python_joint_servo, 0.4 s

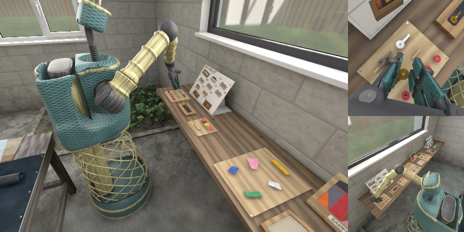R joints 129 -13 46 91 124 68 146, 675 180 83, 15 -39 -91, -93 -36 0, 24. Torso joints 597. Base. Camera 32 -1070 733, 36 74 -57, 90 -44 1
arm.servo_j([2.245, -0.233, 0.811, 1.593, 2.162, 1.193, 2.557])
arm.gripper.move(0.024)
torso.move(0.597)
base.move(0.000, 0.000, 0.000)

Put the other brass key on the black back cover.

arm.servo_j([2.313, -0.110, 0.769, 1.773, 2.107, 1.129, 2.552])
arm.gripper.move(0.018)
